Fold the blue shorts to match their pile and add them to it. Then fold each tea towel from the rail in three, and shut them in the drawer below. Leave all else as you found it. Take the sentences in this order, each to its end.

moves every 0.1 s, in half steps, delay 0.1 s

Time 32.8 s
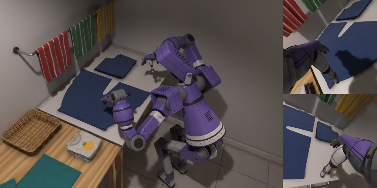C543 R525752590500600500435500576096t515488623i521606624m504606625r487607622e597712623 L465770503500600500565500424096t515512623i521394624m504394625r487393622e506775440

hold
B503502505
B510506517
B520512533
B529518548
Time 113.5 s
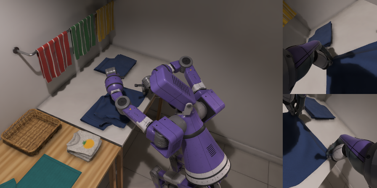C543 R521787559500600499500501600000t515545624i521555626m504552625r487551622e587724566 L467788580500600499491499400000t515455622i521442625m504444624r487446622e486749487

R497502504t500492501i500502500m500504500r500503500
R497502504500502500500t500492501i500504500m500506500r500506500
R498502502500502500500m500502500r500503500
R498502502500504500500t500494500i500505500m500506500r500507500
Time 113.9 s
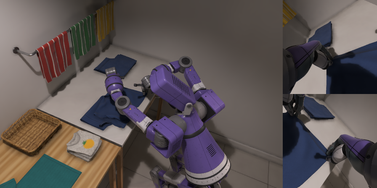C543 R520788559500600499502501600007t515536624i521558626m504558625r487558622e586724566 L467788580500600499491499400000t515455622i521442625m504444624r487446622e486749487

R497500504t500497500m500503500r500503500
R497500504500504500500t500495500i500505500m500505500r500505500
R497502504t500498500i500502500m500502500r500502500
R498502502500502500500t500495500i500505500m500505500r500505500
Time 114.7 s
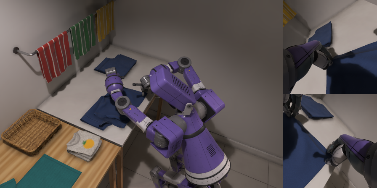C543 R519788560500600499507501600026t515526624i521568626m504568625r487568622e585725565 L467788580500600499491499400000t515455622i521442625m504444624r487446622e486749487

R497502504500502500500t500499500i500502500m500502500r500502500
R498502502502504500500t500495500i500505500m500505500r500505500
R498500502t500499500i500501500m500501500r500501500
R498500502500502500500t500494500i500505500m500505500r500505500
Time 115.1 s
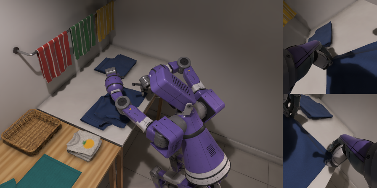C543 R518788561500600500509500600035t515523624i521572626m504572625r487573622e584725565 L467788580500600499491499400000t515455622i521442625m504444624r487446622e486749487

R497500504500502500500t500490500i500509500m500509500r500509500
R497508504500504500500t501487500i500512500m500512500r500512500
R497514504m500509500
R497518504t500495500
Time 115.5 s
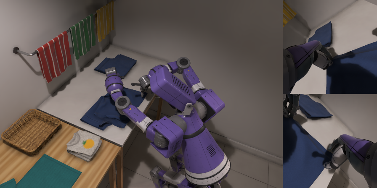C543 R518789562500600500511500599056t515511625i521583626m504583625r487583622e583726565 L467788580500600499491499400000t515455622i521442625m504444624r487446622e486749487

R498520502t500498500
R500520502500502500500
R499518504
R498514502
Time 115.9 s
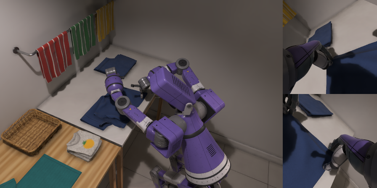C543 R517793562500600500512500599062t515508624i521585626m504585625r487585622e582728565 L467788580500600499491499400000t515455622i521442625m504444624r487446622e486749487

hold
hold
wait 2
R500504500
R500506500
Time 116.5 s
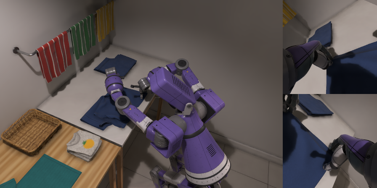C543 R517795562500600500512500599062t515508624i521585626m504585625r487585622e582729565 L467788580500600499491499400000t515455622i521442625m504444624r487446622e486749487

R500508500
R500506500
R500506500
R500506500
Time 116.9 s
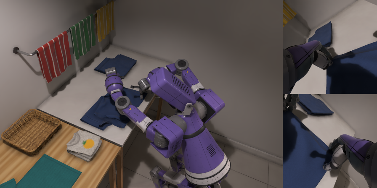C543 R517796562500600500512500599062t515508624i521585626m504585625r487585622e582730565 L467788580500600499491499400000t515455622i521442625m504444624r487446622e486749487

R500508500
R500508500
R500508500
Rt500503500i500498500m500498500r500498500
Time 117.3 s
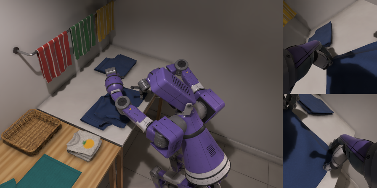C543 R517797562500600500512500599062t515508624i521585626m504585625r487585622e581731565 L467788580500600499491499400000t515455622i521442625m504444624r487446622e486749487

Rt500508500i500497500r500495500
Rt501517499i500492500m500495500
Rt501524497i500487499m500493499r500496500
Rt502525495i500485498m500491499r500496500
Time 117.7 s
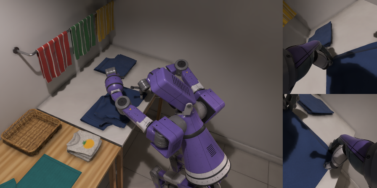C543 R517797562500600500512500599044t516521624i521579626m504581625r487580622e581731565 L467788580500600499491499400000t515455622i521442625m504444624r487446622e486749487

Rt501516496i500488498m500491499r500492500
Rt500505499m500494500r500493500
Rt499494502i500500501m500499501r500497500
Rt499484503i500507501m500504501r500503500
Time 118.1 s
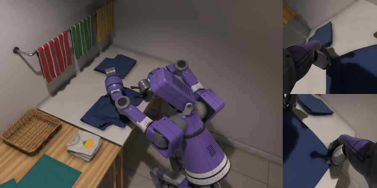C543 R517797563500600501512499599020t516536621i521568624m504572624r487573622e581731565 L467788580500600499491499400000t515455622i521442625m504444624r487446622e486749487

Rt499481503i500509501m500506501r500506500
Rt499485502i500510501m500506501
Rt499488501i500508501m500505501
Rt499491501i500506501
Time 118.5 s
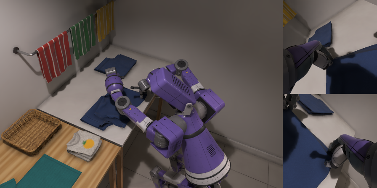C543 R517797562500600500512500599044t515518624i521577625m504577624r487579622e581731565 L467788580500600499491499400000t515455622i521442625m504444624r487446622e486749487

Rt500492501m500504502
R502508500t500499500i500501500m500502501r500497500
Rt500509499i500496499m500499500r500494500
Rt501518497i500491499m500496499
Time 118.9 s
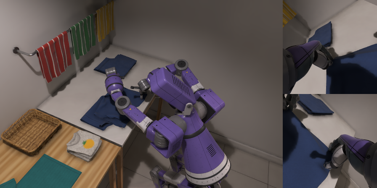C543 R517797562500600501512500599048t515515624i521578625m504578625r487577622e581731565 L467788580500600499491499400000t515455622i521442625m504444624r487446622e486749487

R502506500t502526495i500487498m500494499
Rt502526493i500485498m500492499r500498500
R500506500t501516495m500493499r500496500
R500506500t500503500i500494499m500495500r500494500
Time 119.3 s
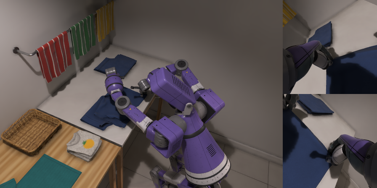C543 R517798563500600500512500599007t517544618i521563623m504569623r487572622e582731565 L467788580500600499491499400000t515455622i521442625m504444624r487446622e486749487

Rt499494504i500499501r500493500
R500506498t499492504i500501501m500499501r500494500
R500508498t499492503i500502501r500495500
Rm500500501
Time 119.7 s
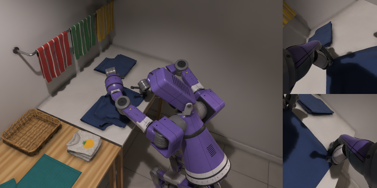C543 R517797563500600501512499599012t516538622i521562624m504566624r487564622e581731565 L467788580500600499491499400000t515455622i521442625m504444624r487446622e486749487

Rt500493502i500504501m500501501r500502500
R500506498t499489502i500507501m500504501r500507500
Rt499487502i500508501m500505501r500508500
Rt499488502i500508502
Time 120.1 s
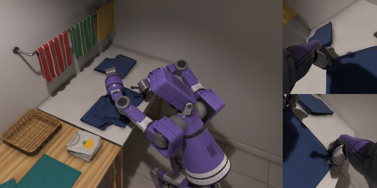C543 R517797563500600501512499599020t515532623i521566624m504568624r487567622e581731565 L467788580500600499491499400000t515455622i521442625m504444624r487446622e486749487

R502508500t500489501i500506501m500504501
Rt500493501i501502501m500500501r500499500
R502508500i501502501m500502502
Rt500505500i500499500m500501501r500495500
Rt501514498i500495499m500499500
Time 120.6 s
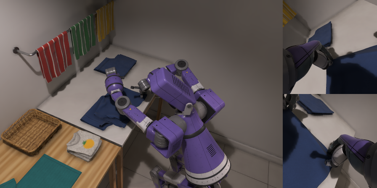C543 R517797563500600500512500599032t515523624i521569625m504570625r487569622e582731565 L467788580500600499491499400000t515455622i521442625m504444624r487446622e486749487

R500508500t501522494i499490497m500496498
Rt503528490i499484496m500492498r500498500
Rt503525489i499484495m500491498r500498500
Rt502515493r500497500
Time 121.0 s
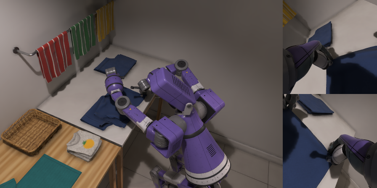C543 R517798563500600500512500599002t517545619i520560623m504564623r487565622e581731565 L467788580500600499491499400000t515455622i521442625m504444624r487446622e486749487

Rt501512495i500489497r500497500
R502506500t501508497i500491498m500497500r500496500
R502508500t500504499i500493498m500498500
Rt500500501i500495499m500499500r500497500
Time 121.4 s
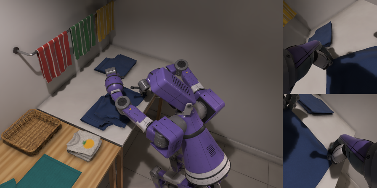C543 R517797563500600500512500599000t517546619i520560624m504562623r487562622e582731565 L467788580500600499491499400000t515455622i521442625m504444624r487446622e486749487

R500508498t500499501i500496499m500499500
Rt500499501
Rt500504499i500494499m500498500
Rt501513495i500489497m500495499
R500506498t502520490i500484494m500493498r500499500
Rt503523488i500483493m501492497
R500508500i499482493m501492497r500498500
Rm501491497
Rt502523487
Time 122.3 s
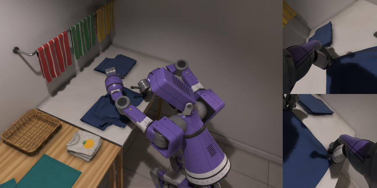C543 R517797563500600501512499599000t516545621i520559625m505560624r487557622e581731565 L467788580500600499491499400000t515455622i521442625m504444624r487446622e486749487

Rt503524487i499481492r500499500
R502508498m500491496
hold
Ri502480492
R502506500
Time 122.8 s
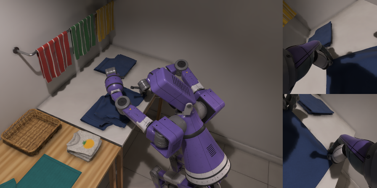C543 R517797563500600501512499599000t515545621i518560625m504560624r487556622e581731565 L467788580500600499491499400000t515455622i521442625m504444624r487446622e486749487

Rr500499500
hold
Rt502525487m500490496
hold
hold
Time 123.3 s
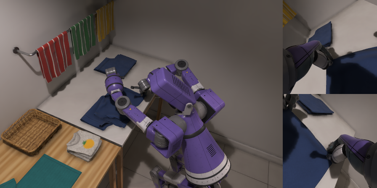C543 R517797563500600500512500599000t518546621i524559625m504559624r487555622e582731565 L467788580500600499491499400000t515455622i521442625m504444624r487446622e486749487

Ri496480491r500499500
Rt502525486
R500506500i497479491
R502502498t503524486 L500498500
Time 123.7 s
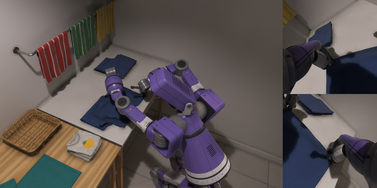C543 R517797563500600500512500599000t516547621i521560625m503556623r487554622e582731565 L467788580500600499491499400000t515455622i521442625m504444624r487446622e486749487

R502494498 L498494498
R500484498 L498490498
R499476496498498500500 L497488495
R497472495 L497488493
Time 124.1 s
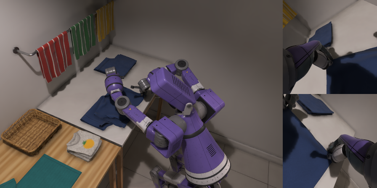C543 R517796562500600500512500599000t517547621i523559625m503556623r487554622e582730565 L467787580500600499491499400000t515455622i521442625m504444624r487446622e486748487

R497470493500498500500 L497488493
R497472491500498500500 L497490493
R497472491500496500500 L497488493
R496474489 L497488493
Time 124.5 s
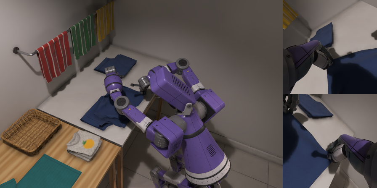C543 R517789561500600499510501599000t517547621i523559625m503556623r487554622e582727565 L466784578500600499491499400000t515455622i521442625m504444624r487446622e485747485

R494474487500496500500 L497488493
R495476483 L495488493
R495476483500496500500e492480489 L495488493
R493478483 L497490491
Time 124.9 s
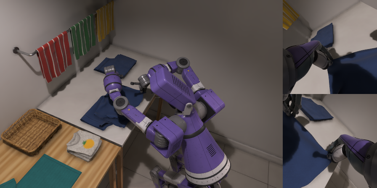C543 R516784558500600499508501600000t517547621i523559625m503556623r487554622e581724563 L465781577500600499491499400000t515455622i521442625m504444624r487446622e483746484

R493480483500496498500 L497490491
R494484485 L495492493
R496490489
hold
